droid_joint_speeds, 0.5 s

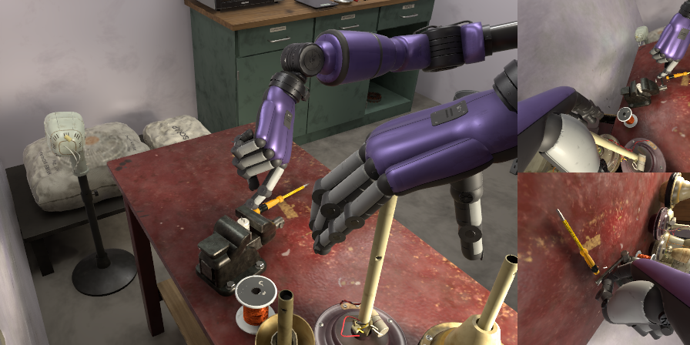R joints 74 9 -64 59 78 -54 -112, 1031 57 94, 78 22 -58, -50 77 -39, 0, tips 57 137 165, 51 190 213, 9 71 112, -17 66 103, -38 66 95. L joints 59 65 -28 130 65 -99 47, 645 458 310, 0 0 -100, -100 0 0, 168, tips 26 19 216, 37 -183 218, 7 -183 219, -22 -184 213, -49 -181 180. Torso joints 401. Camera 719 992 746, 20 -81 -55, -97 -25 1

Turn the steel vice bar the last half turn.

[0.08, 0.21, 0.01, 0.39, 0.00, -0.14, 0.26, 1.00, 0.000, 0.000, 0.000, -0.005, 0.001, 0.000, 0.000, 0.000, 0.000, 0.000, 0.000, 0.000, 0.000, 0.000, 0.000, 0.00, 0.00, 0.00, 0.00, 0.00, 0.00, 0.00, 0.00, 0.000, 0.000, 0.000, 0.000, 0.000, 0.000, 0.000, 0.000, 0.000, 0.000, 0.000, 0.000, 0.000, 0.000, 0.000, 0.001]
